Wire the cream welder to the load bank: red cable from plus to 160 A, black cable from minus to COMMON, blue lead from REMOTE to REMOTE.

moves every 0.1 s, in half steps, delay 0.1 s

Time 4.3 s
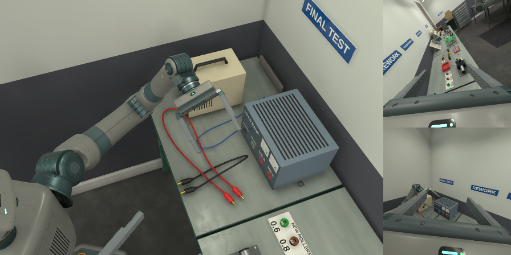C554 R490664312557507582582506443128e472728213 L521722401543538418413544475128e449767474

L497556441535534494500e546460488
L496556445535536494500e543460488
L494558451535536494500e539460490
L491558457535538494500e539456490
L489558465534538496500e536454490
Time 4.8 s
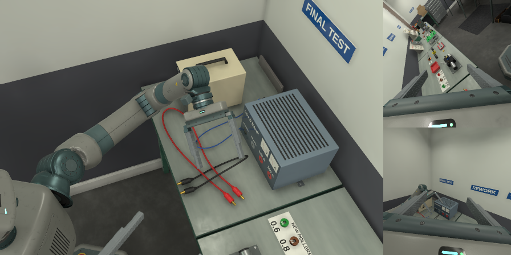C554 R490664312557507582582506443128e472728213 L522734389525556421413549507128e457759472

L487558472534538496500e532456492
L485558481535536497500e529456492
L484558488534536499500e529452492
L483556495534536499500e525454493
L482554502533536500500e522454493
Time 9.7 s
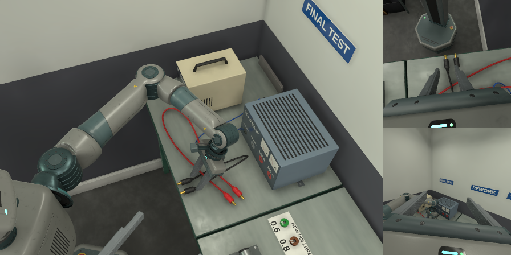C554 R490664312557507582582506443128e472728213 L503796406465593487465500594048e464730473

hold
L499498499
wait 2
L488506495499500504480
L480516490496500510500
L468532484495500514500
L464546483495500514500
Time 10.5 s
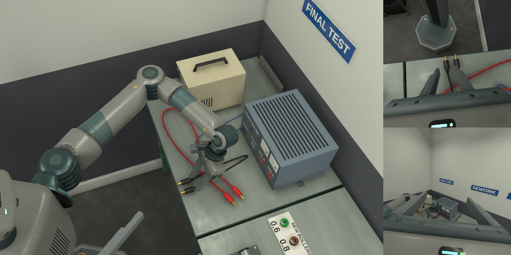C554 R490664312557507582582506443128e472728213 L501797406463592486465500594048e464731473

L467554486495500512500
L476552491
L486540495
L493524496
hold
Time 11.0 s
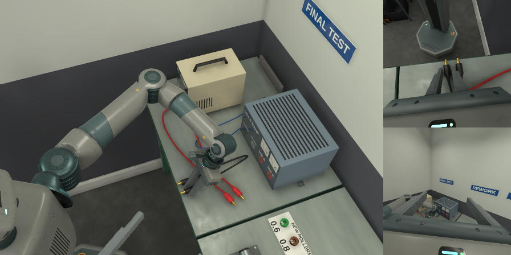C554 R490664312557507582582506443128e472728213 L496807404457589484465500594028e464735472

L497504497
L499502499501500499472
hold
hold
L497502500500500500500
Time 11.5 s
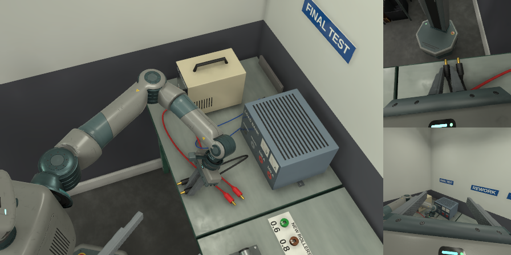C554 R490664312557507582582506443128e472728213 L496808404457589484465500594019e464736472

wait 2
L497492500
L499480499
L499452499500498500500
L501420499500496500500
L508388500499490501500e500462503
L513364501499484501500
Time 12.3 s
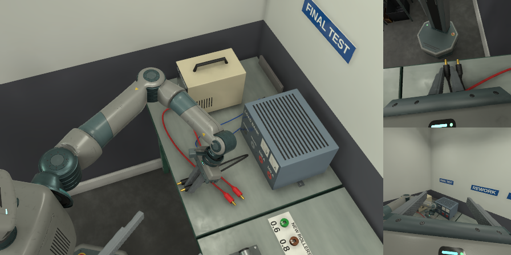C554 R490664312557507582582506443128e472728213 L497798404457589483463500593019e463733473

L523346502499478504500
L526336505499472504500
L530330506497468506500
L531328504497466506500e514452488
L533332506497464506500e511446488
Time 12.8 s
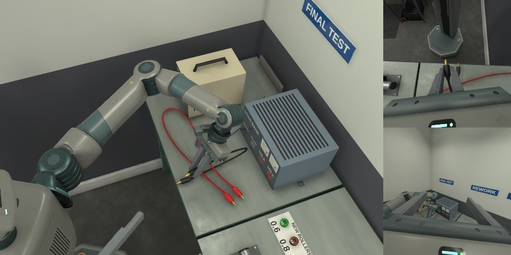C554 R490664312557507582582506443128e472728213 L502770405459588475448500586019e463726473

L536336508497460506500
L540344512496450504500
L545352516496440504500
L548360519494430503500
L552364520494426503500
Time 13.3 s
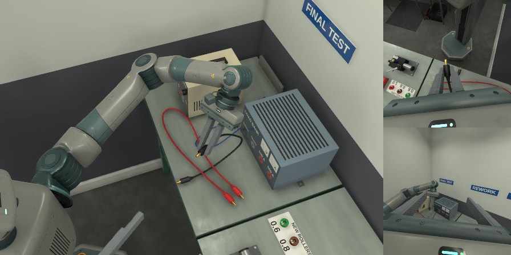C554 R490664312557507582582506443128e472728213 L510740407466585460424500565019e464716472

L555366523494422503500
L558366526493420502500e489454498
L559368527493420502500e488450495
L558368529493420499500e490448493
L559368530493420499500e494446489
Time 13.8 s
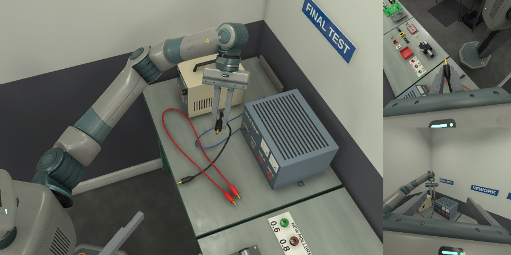C554 R490664312557507582582506443128e472728213 L522714412490582444401500517019e462708471

L558370531494420497500
L558380534494418497500
L553394537494418497500
L546420542497418497500
L537444548499420499500
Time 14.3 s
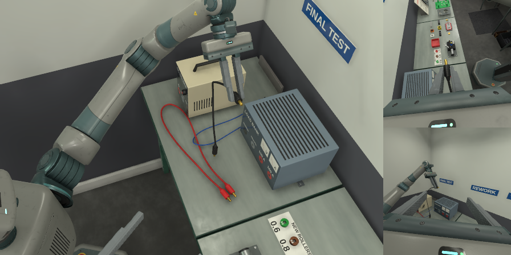C554 R490664312557507582582506443128e472728213 L534691419523580444407500463019e460698470

L531466552501420499500
L527480557501420501500
L522490558501420501500e474494514
L520494559501418501500
L517494559501418501500
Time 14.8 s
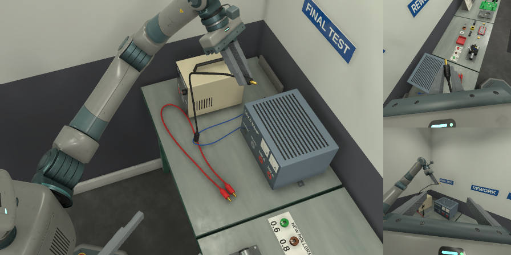C554 R490664312557507582582506443128e472728213 L540685430548580464440500420019e455695472

L515494560501418501500
L515494560501420501500
L514494559501420501500
L511494556500426503500
L508494551500434503500
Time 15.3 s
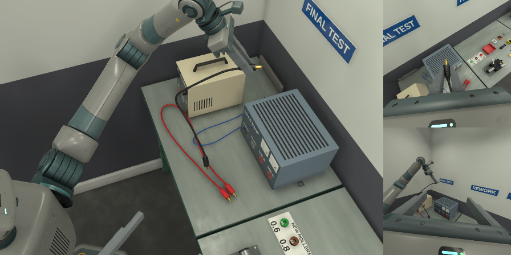C554 R490664312557507582582506443128e472728213 L544685442559581495491500400019e453693472

L503494538500448503500
L501494525501464501500e507482487
L499496513501478501500
L497496506
L497496500500496500500
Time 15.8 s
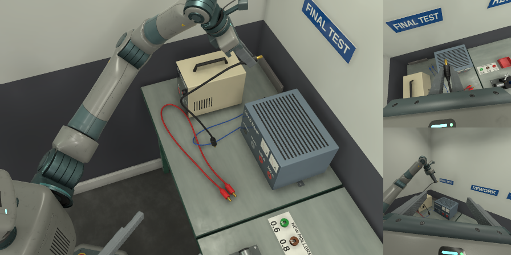C554 R490664312557507582582506443128e472728213 L545684449557582513521500402019e455690470

hold
hold
hold
hold
hold
